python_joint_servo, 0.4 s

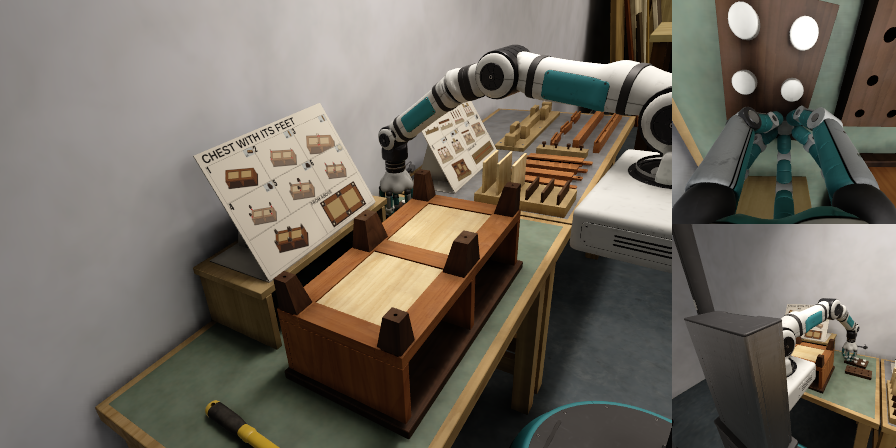R joints 9 76 50 0 54 -141, 755 -112 776, 0 0 -100, -67 75 0, 19, tips 0 -16 147, 17 -4 147, 11 15 147, -10 14 147, -16 -4 147. Torso joints 714. Base. Camera -42 982 1457, 62 -64 -46, -75 -65 -11
arm.servo_j([0.160, 1.319, 0.873, -0.002, 0.950, -2.458])
arm.gripper.move(0.019)
arm.move_thumb(0.000, -0.016, 0.147)
arm.move_index(0.017, -0.004, 0.147)
arm.move_middle(0.011, 0.015, 0.147)
arm.move_ring(-0.010, 0.014, 0.147)
arm.move_little(-0.016, -0.004, 0.147)
torso.move(0.714)
base.move(0.000, 0.000, 0.000)

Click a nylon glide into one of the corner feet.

arm.servo_j([0.160, 1.283, 0.903, 0.003, 0.957, -2.461])
arm.gripper.move(0.004)
arm.move_thumb(0.000, -0.011, 0.145)
arm.move_index(0.010, -0.003, 0.144)
arm.move_middle(0.006, 0.009, 0.144)
arm.move_ring(-0.007, 0.009, 0.144)
arm.move_little(-0.010, -0.002, 0.144)
